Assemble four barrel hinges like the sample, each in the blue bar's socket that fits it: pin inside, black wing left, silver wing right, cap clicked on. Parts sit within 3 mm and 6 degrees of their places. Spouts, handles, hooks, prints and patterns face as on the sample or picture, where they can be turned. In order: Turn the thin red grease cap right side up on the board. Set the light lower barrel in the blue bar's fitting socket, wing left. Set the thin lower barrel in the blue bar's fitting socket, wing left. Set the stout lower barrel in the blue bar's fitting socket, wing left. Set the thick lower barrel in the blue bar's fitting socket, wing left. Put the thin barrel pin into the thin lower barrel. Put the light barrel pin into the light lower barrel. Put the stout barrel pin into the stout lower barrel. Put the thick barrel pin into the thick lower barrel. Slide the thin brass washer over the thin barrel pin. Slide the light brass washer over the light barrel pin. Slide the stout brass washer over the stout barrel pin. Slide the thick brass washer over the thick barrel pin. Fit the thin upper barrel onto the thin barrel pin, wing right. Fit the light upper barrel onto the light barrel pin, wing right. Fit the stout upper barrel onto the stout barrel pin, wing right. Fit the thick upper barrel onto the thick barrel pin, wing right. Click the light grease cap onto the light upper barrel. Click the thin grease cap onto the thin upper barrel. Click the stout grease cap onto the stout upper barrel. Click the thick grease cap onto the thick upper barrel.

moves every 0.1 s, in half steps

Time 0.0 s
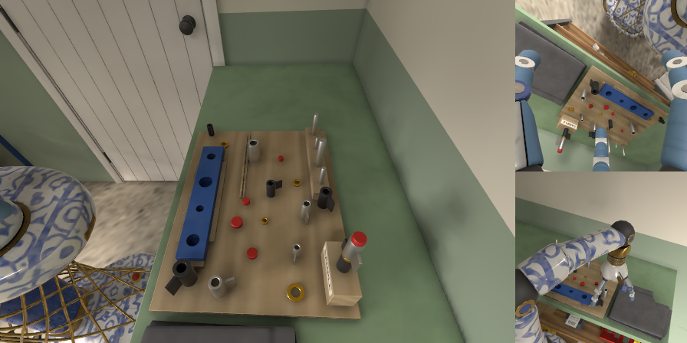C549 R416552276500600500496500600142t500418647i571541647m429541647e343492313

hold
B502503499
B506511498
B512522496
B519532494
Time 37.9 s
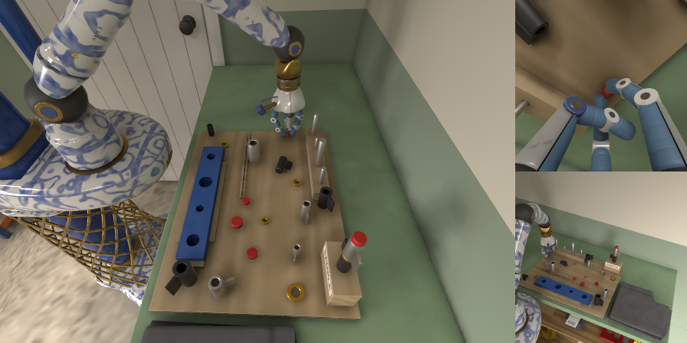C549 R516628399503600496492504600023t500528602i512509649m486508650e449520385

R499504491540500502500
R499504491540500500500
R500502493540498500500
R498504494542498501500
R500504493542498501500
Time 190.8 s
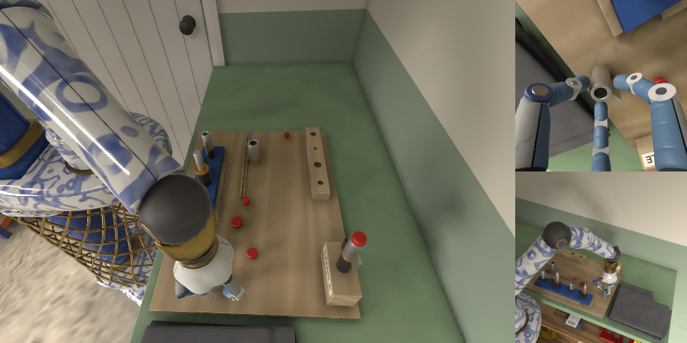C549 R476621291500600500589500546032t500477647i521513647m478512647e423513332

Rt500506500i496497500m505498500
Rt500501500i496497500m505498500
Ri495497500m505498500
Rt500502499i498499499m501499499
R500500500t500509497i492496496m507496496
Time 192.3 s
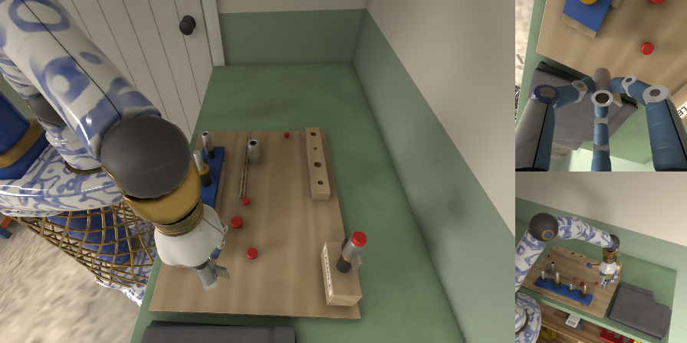C549 R474603294500600500599500484021t500483646i516510646m483510646e418504343

R477450537503590501500
R473458542502590499500
R470464546500590500500
R469468547501588502500
R468472550501586502500
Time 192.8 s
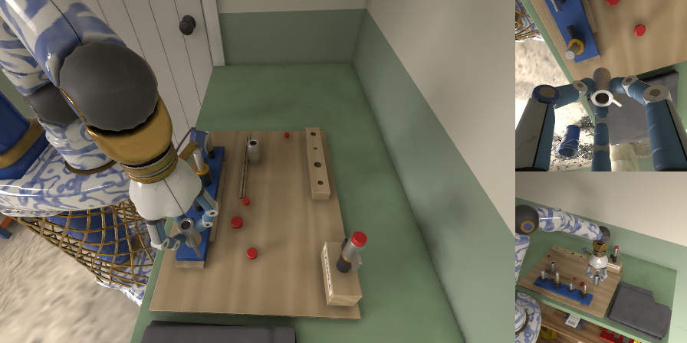C549 R466592305500600500556500417021t500483646i516510646m483510646e411498355

R468476550500580500500
R470486546500562500500
R477496537503540501500i483487489m518488489
R486500519503520501500
hold
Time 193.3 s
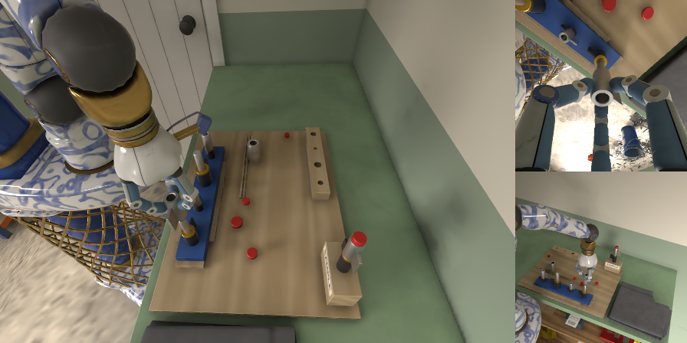C549 R460589315500600500512500401021t500483646i517510646m483510646e403494363

R500498500
hold
R500500500498498501500
R500512500498494501500
R498524501498490501500
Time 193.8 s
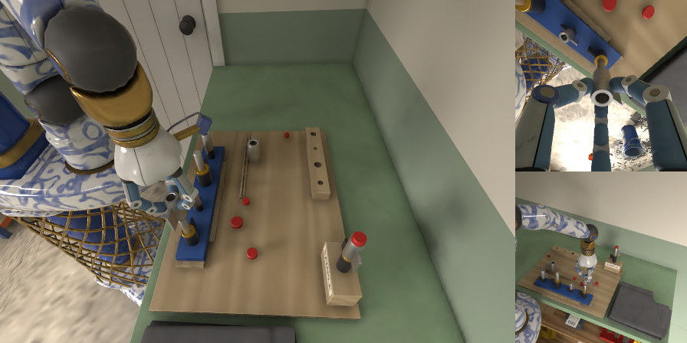C549 R460590315500600500513500401021t500483647i517510646m483510646e403494363

R498524501498490501500
R500520500
R500524500
R500530500
R500536500
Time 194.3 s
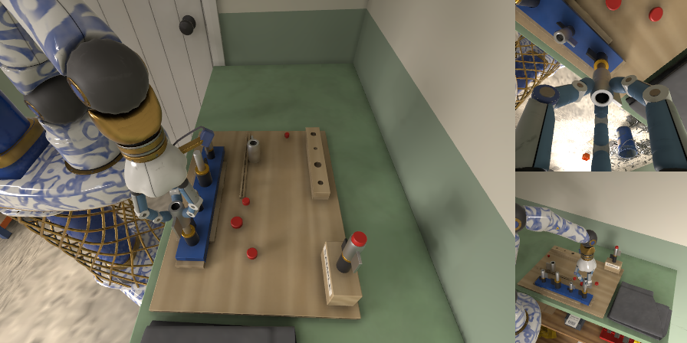C549 R459598315499600499517499401021t500483647i517510646m483510646e406495361

R500536500
R500536500
R500530500
R500516500
hold
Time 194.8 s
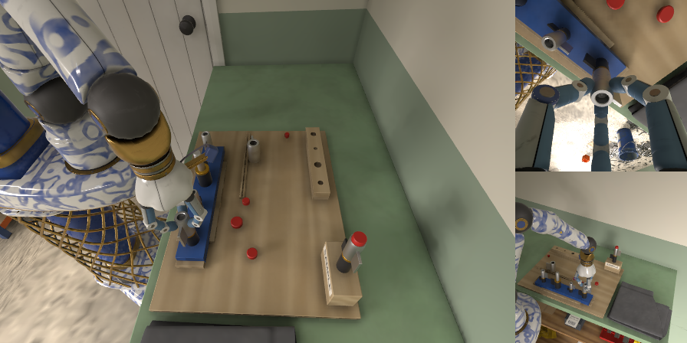C549 R460606315499600499517499401021t500483646i516510646m483510646e409496359

R498500501
hold
Rt500512495i487490493m514492493
Rt500504498i495496498m505497498
R500498500t500499500i501500500m499500500
Rt500499500i501501500m499500500
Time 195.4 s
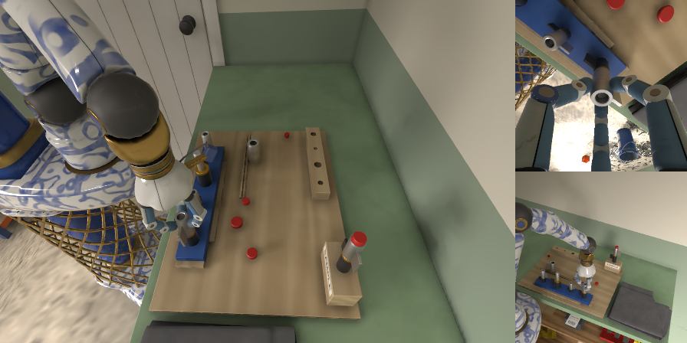C549 R459606315499600499517499401023t500481647i517510647m483510646e409496359

Rt500499500i501501500m498501500
Rt500498500i502501500
R500496500t500493500i505502500m495503500
R500480500t500488500i509505500m491505500
R502462503t500487500i511506500m489506500
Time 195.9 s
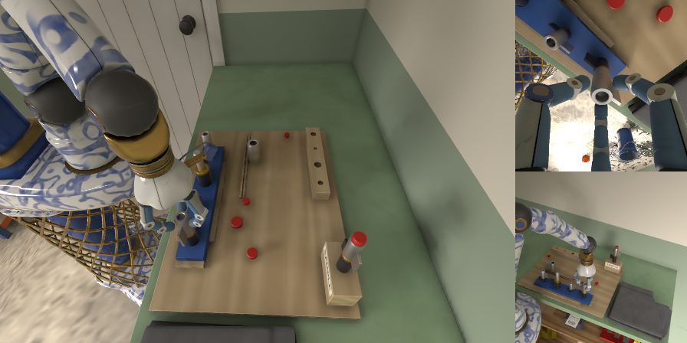C549 R459604315499600499517499401036t500474647i522513647m477513647e408496359

R514454529500498500500m492504500
R531456558500494500500
R542468582500484500500
R547482593501476502500
R550492597503470501500
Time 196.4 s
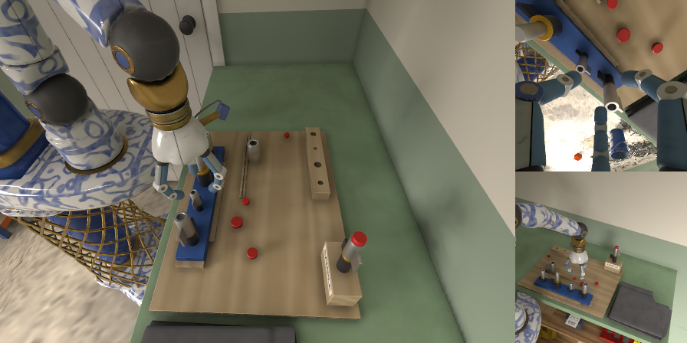C549 R467595331499600499527499404054t500465647i531518647m470517647e404494366

R550496597502468499500
R550500597502468499500
R550502597502468499500
R550506597502468499500
R550512597502468499500
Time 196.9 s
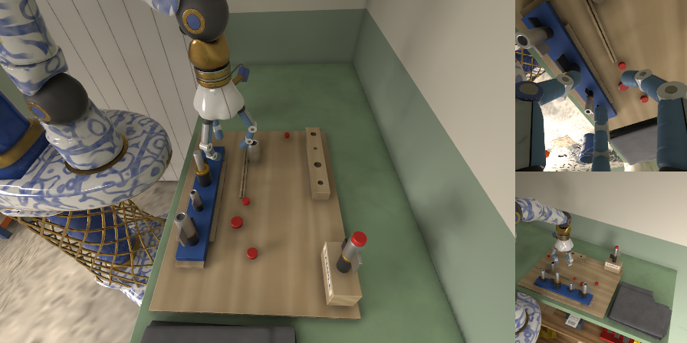C549 R480595356499600499554499416054t500465647i531518647m470517647e409495369

R548522595502466499500e543512500
R545534590503466501500
R540552574502470499500
R531566561502472499500
R520564537502478499500
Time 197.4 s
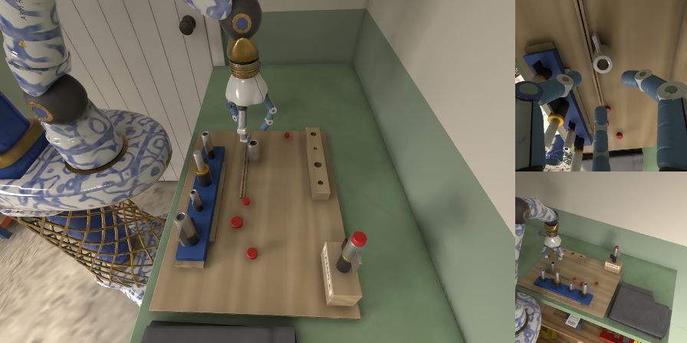C549 R491606378499600499575500434054t500465647i531518647m470517647e423500370

R508550516502486499500
R501528504
hold
hold
hold
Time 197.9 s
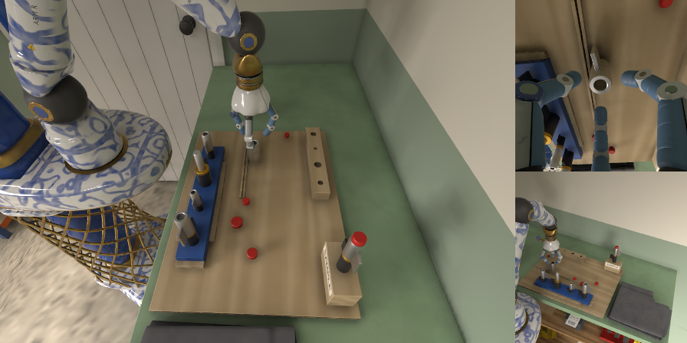C549 R492613380500600500579500439054t500465647i531518647m470517647e427502370

hold
R499510498t500504500i497498500m503499500
R498520497t500506500i495497500m504498500
R499530498t500506500m504498500
R499532498t500506500i495497500m504498500
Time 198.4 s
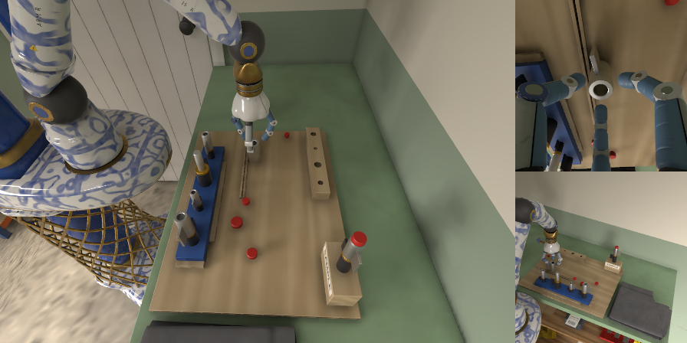C549 R492617380500600500579500439044t500471647i526515647m473515647e429503370

R499526498t500506500i495497500m504498500
R499518498t500506500i495497500m504498500
Rt500506500i495497500m504498500
R500502500t500506500i495497500m504498500
Rt500501500i495497500m504498500
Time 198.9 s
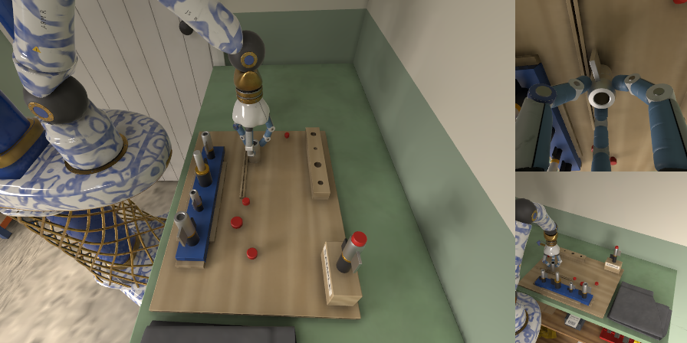C549 R491621380500600500579500439030t500479648i520512647m478513647e431504370

Rt500500499i499500500m504497500
R500500500t500507497i493496496m507496497
Rt500514494i486492492m513492493
R500498500500498500500m513493493
R500482500i487492494
R500466500500496500500i487491494
R497454499500486500500t500513495i485490493m515491493
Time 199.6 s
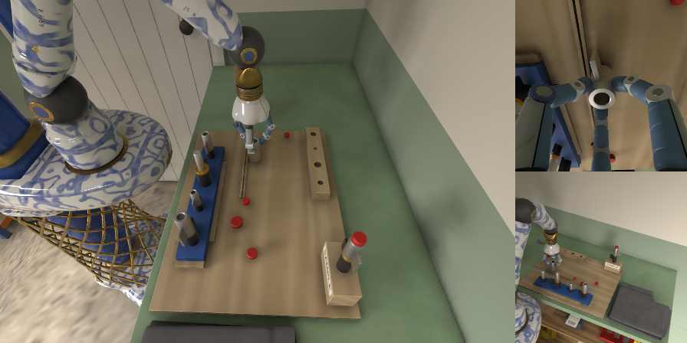C549 R491618380500600500580500440028t500480647i519511646m480512646e430503370

R496450498500472500500t500514494i483489491m516490492
R495450496500456500500t500516492i481488489m518489490
R491452494500442500500
R490452492500430500500
R488454489500422500500t500515493
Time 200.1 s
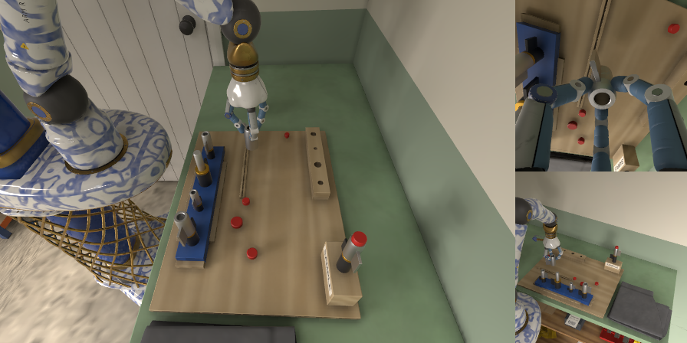C549 R490606379500600500598500479027t500481646i519511646m480512646e422499368

R484456487500418500500
R481458486500416500500
R479460483500418500500
R476464482500418500500
R472466480498418501500
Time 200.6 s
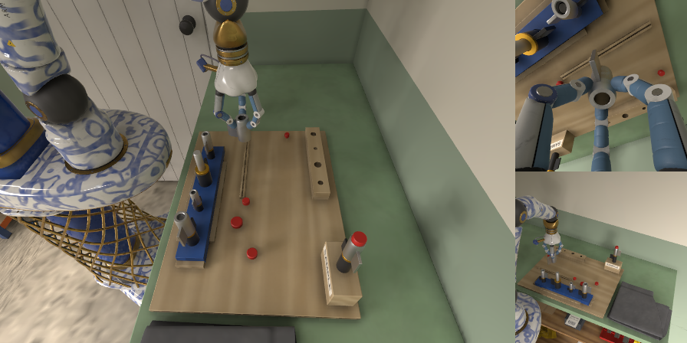C549 R485595375501600500586499551027t500481646i519511646m480512646e412496367

R470468477498416501500
R469472475500416500500
R469476475500418500500
R468478473498418501500
R466480474498416501500
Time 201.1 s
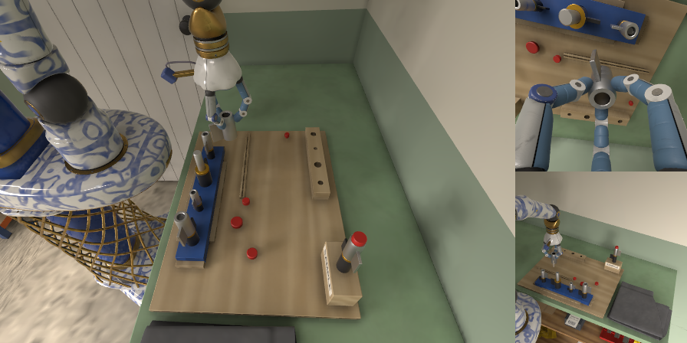C549 R477589368500600500528500596027t500481646i519511646m480512646e402493370

R465480473498418501500
R465480473500418500500
R465482473500418500500
R467482472498420501500
R465484473498432501500
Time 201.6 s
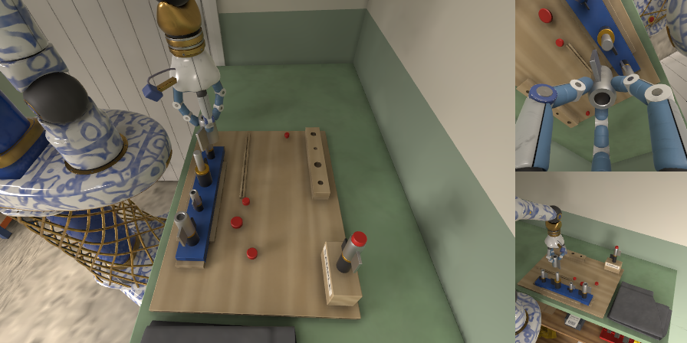C549 R468585361500600500456500590027t500481646i519511646m480512646e394492375

R465486473500446500500
R469492475500462500500
R474498479498476501500
R485500488
hold
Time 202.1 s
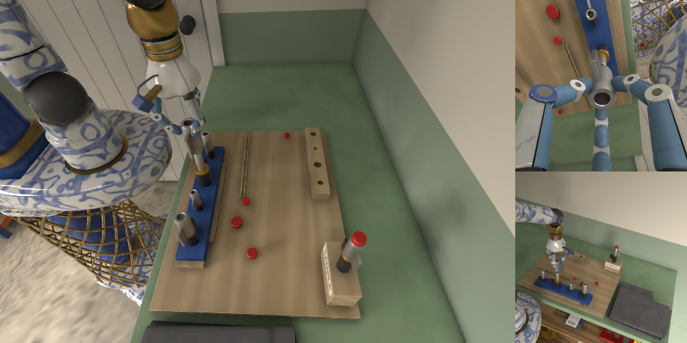C549 R461583355500600500431500572027t500481646i519511646m480512646e388492378

R499498498
hold
R500500500
R503512501498502501500
R503524501497502502500m517488490
R503526501497502502500
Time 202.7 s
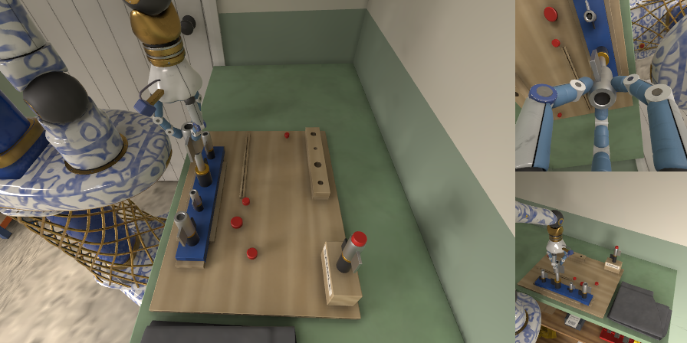C549 R461586355499600499432500573027t500481646i519511646m480512646e390492377

R500522500
R500526500
R500538500
R500550500
R500546500
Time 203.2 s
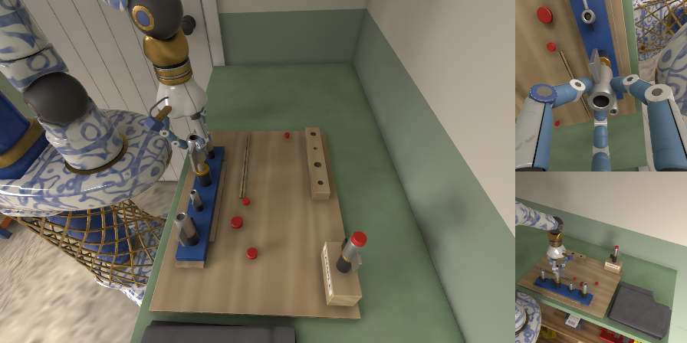C549 R461595355498600498432500573027t500480647i518510646m479511646e394492374

R500540500
R500534500
R500518500
hold
R500498500
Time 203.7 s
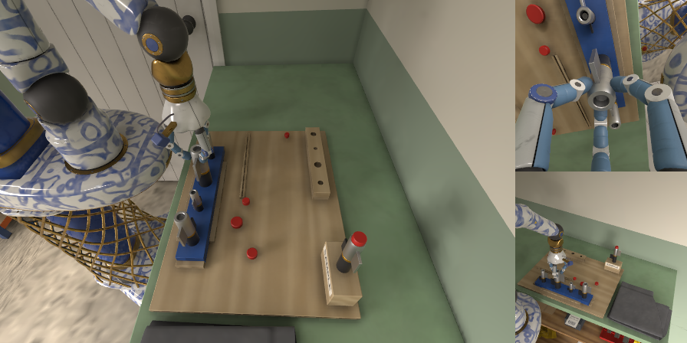C549 R461602355499600498432500573027t500480647i518510646m479511645e398492371

hold
Rt500512495i487492493m514492494
Rt500504498i495497498m505497498
Rt500499500i501500500m499500500
Rt500499500i501501500m499500500
R500498500t500499500i501501500m498501500
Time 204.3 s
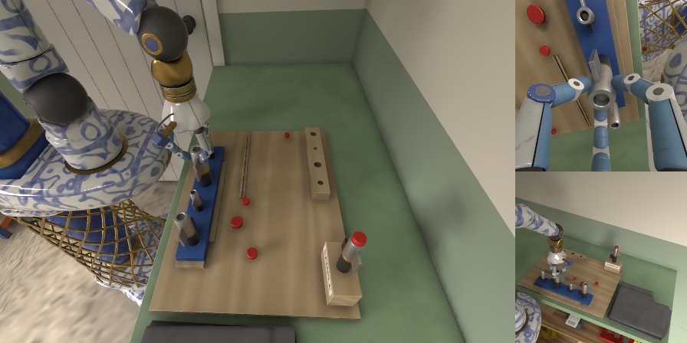C549 R461602355499600498432501573031t500478647i520511646m478512646e397492371

Rt500498500i501501500m498501500
R500496500t500493499i503502499m495503500
R500478500i504503499m496502500
R503460498i504503500m498501501
R524448486500506500500i502502501m501500501
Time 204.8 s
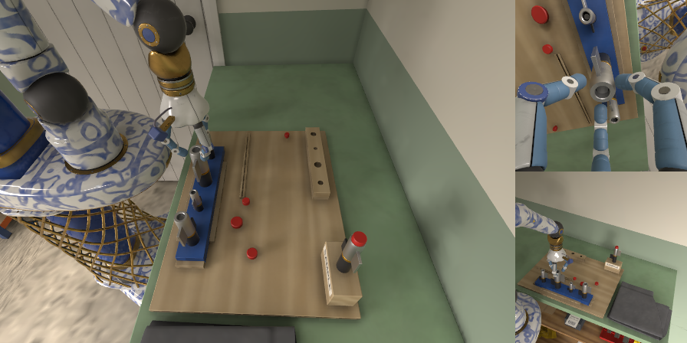C549 R461598355499600498432501573042t500471646i524514646m474514646e395492373

R552446473500514500500m501500501
R576466459500526500500
R589492453502538499500
R584524454501544497500e577526435
R571554463501546497500
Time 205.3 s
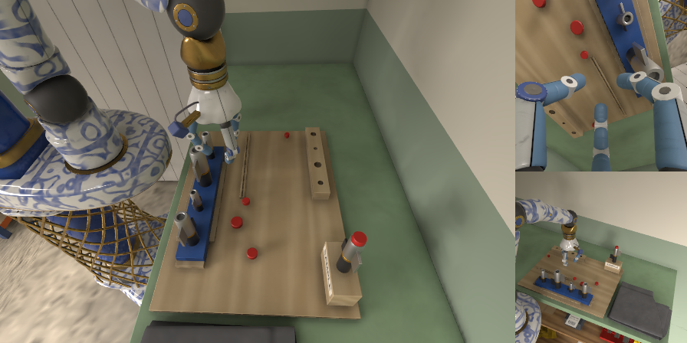C549 R480592345499600499453500588042t500471646i525515647m475514647e409496362

R547582476501546497500
R526600488501546497500
R511610495501546497500
R505604497501544497500
R502586499499536498500
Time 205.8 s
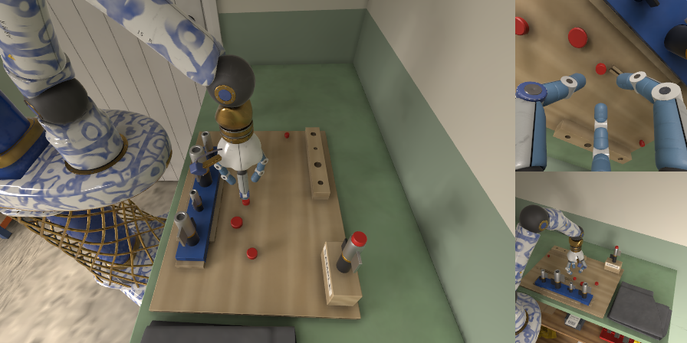C549 R487617342499600500492500600042t500471646i525515647m475514647e425504353

R500560500499526498500
R498530501
hold
R500500500500500500500
hold
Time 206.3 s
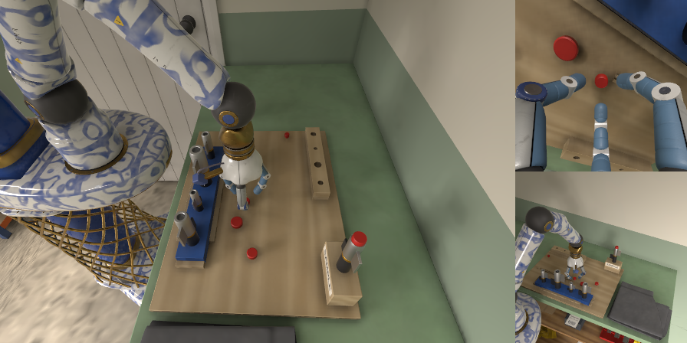C549 R487625342500600500504500600042t500471646i525515647m475514647e429507351

R500500500t500502501i497498500m503499500
R500506500t500504501i496497500m505498500
R500512500t500504500i495497500m505497500
R500518500t500506500i495497500m505497500
R500518500t500506500i495497500m505497500
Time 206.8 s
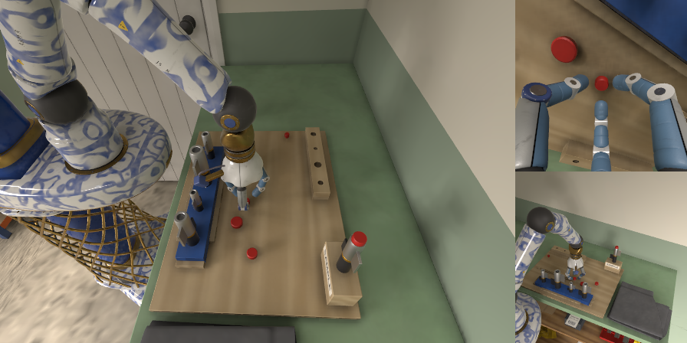C549 R487627342500600500504500600032t500475647i520512647m480512647e430508351

R500516500t500505500i495497500m505497500
R500512500t500506500i495497500m505497500
Rt500506500i495497500m505497500
Rt500505500i495497500m505497500
Rt500506500i495497500m505497500
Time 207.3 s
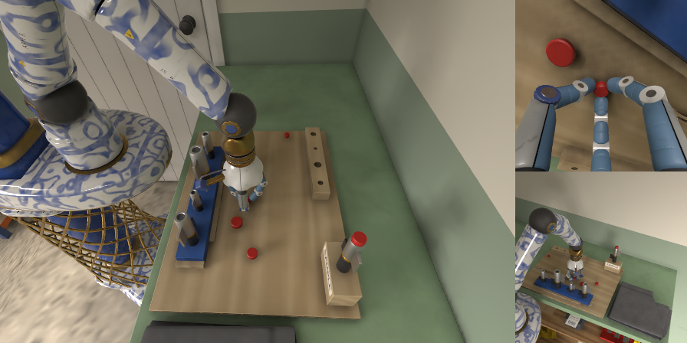C549 R487630342500600500504500600017t500484647i514508647m486508647e432509350

Rt500502499i498498499m502499499
Rt500506497i492495496m507496496
Rt500510495i487492492m512493493
Rt500512494i485491491m514492491
hold
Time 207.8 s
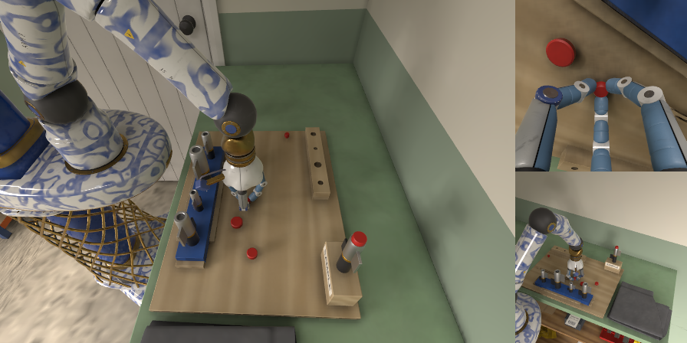C549 R487630342500600500504500600013t500485647i513508647m488507647e432509350

R500496500m513492492
R500478500
R498454501
R496426505
R493404512
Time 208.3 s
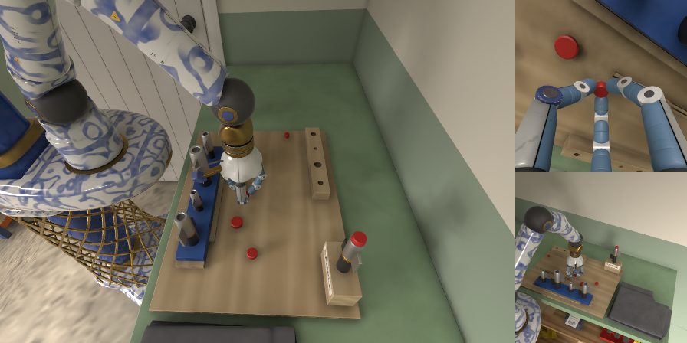C549 R487621342500600500504500600013t500485647i513508647m488507646e427505353

R485396524
R474400537
R462416554
R451436571
R443464584
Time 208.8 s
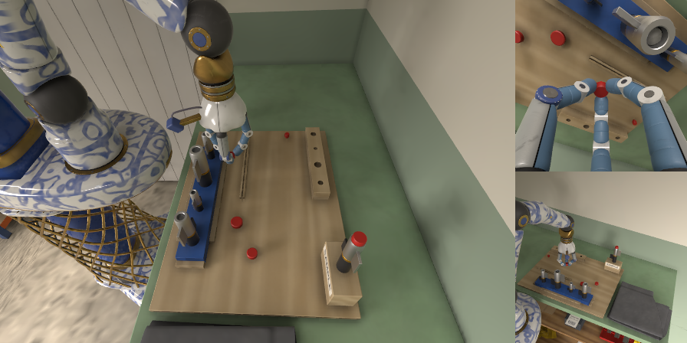C549 R479598353501600499504501600013t500485647i513508647m488507646e409495365

R439486589
R436500592
R440508587
R454514569
R469516544
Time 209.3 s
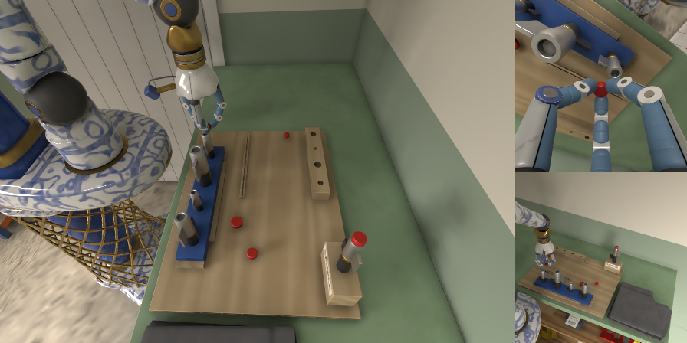C549 R464597375501600499504501600013t500485647i513508647m488507646e395492375

R484512523m512492493
hold
hold
hold
R499510498
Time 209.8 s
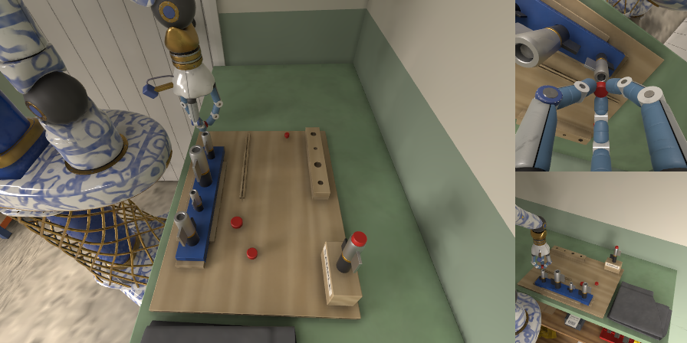C549 R462599378500600500504500600013t500485647i513508647m488507646e394492376

R497520499
R497522499
R500520500
R500516500
R500512500
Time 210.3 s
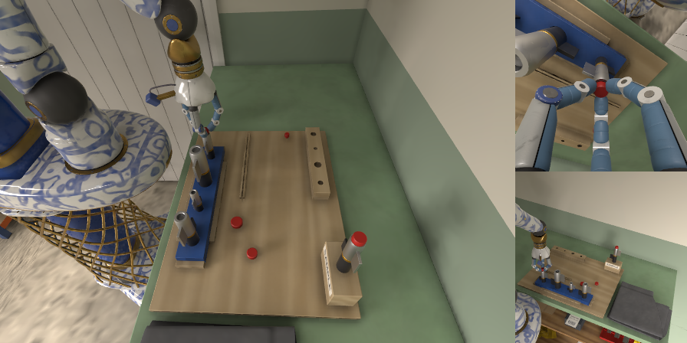C549 R462604377500600500504500600013t500485647i513508647m488507646e397492374

R500506500
hold
R500502500
hold
Rt500514493i484489489m514490492
R500508500t500520488i476485482m522486485
R500514500t500521488i475484481m523485484
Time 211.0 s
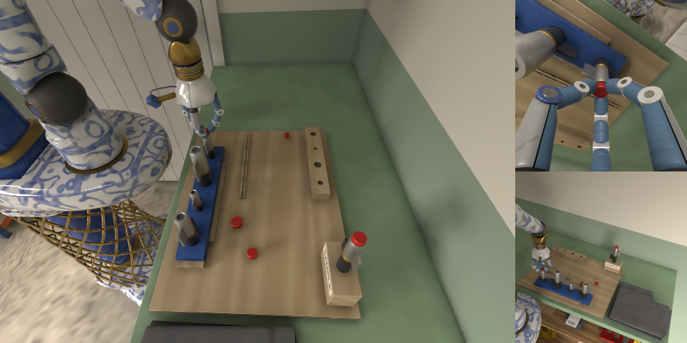C549 R462605377500600500504500600012t500485646i512507646m488507646e398493374

R500522500t500521487m524485483
R500528500t500521488
R500530500i475485482m525486482
R499532498
R499532498
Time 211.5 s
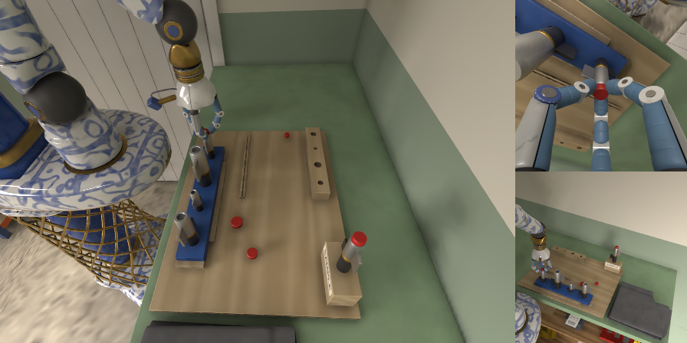C549 R462606377501600500504500600012t500486645i512507645m489507644e399493373

R500528500
R500516500
R500504500501500502500
R498494501
R498486501
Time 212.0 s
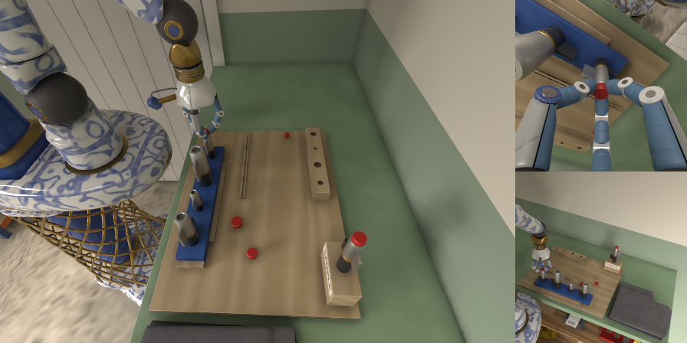C549 R462606378500600500504500600012t500486646i512508645m489507645e398493374

R500486500
hold
hold
R500498500
hold
hold
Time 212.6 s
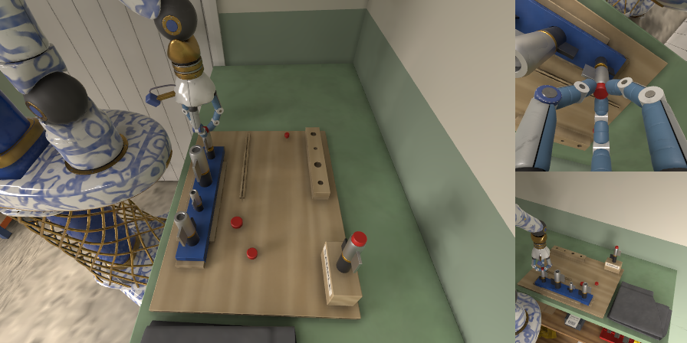C549 R462604378500600500504500600012t500485646i512508645m489507645e397492374

R500506500
R500514500
hold
R500504500
hold
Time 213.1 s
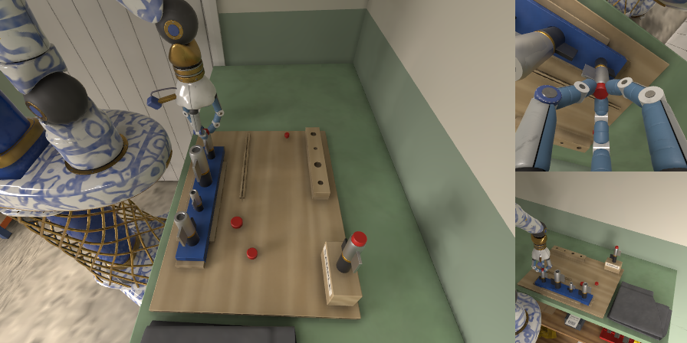C549 R462606378500600500504500600012t500485646i512508645m489507645e398493374

hold
Rt500516492i481488488m519489488
Rt500506498i493496497m507496497
Rt500499500i501500500m499500500
Rt500499500i501501500m499501500
Rt500498499i501501499m499501499
Rt500498499i501501499m499501499
Rt500494500i505503500m495503500
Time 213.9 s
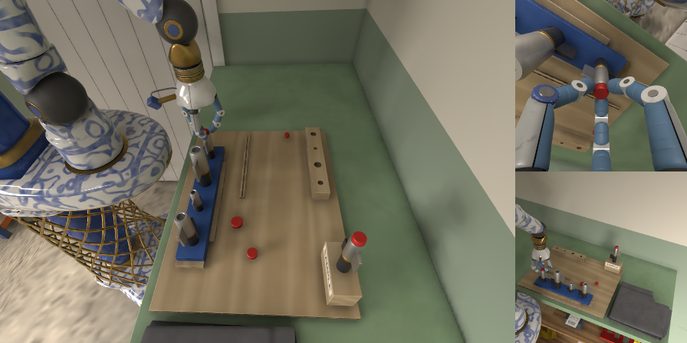C549 R462606378500600500504500600018t500482646i514509646m486509645e398493374

Rt500492501i508504501m491505501
Ri507503501m493504502
hold
R500496500
R500478500m499500500
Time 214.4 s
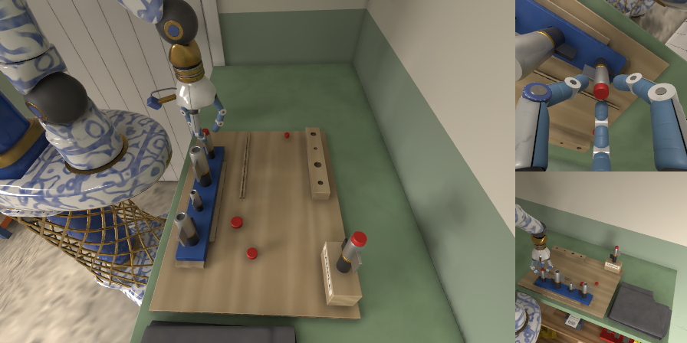C549 R462605378500600500504500600034t500475647i522513646m479513647e398493374

R509462503
R543464517
R580476534
R601490541
R604496544
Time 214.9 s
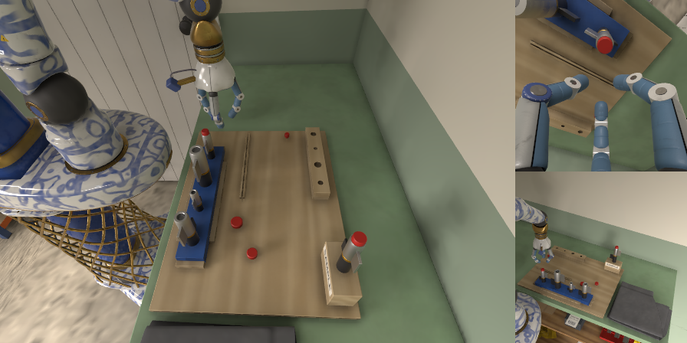C549 R476598383499600500504500600035t500475647i522513646m478513647e407494371

R604500544
R604504544
R602514543
R599526540
R592546537
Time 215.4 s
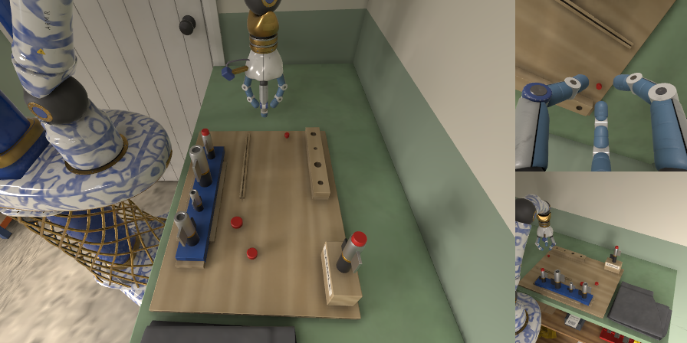C549 R502601395499600500504500600035t500475647i522513646m478513647e433505370

R580566534
R560586525
R540594517
R520580508
R507558503
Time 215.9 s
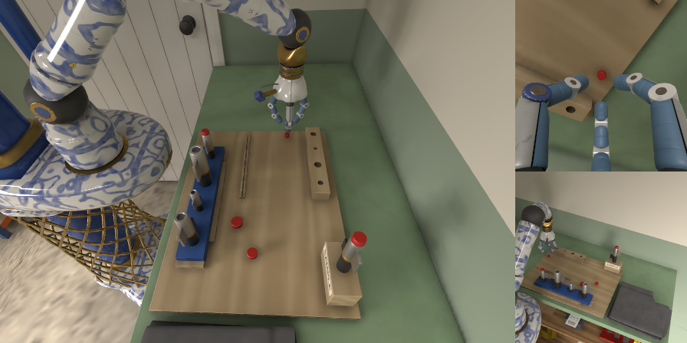C549 R516621401499600500504500600035t500475647i522513646m478513647e450520373

R500530500
R500510500
hold
hold
R498506501t500503500i498499500m502499500
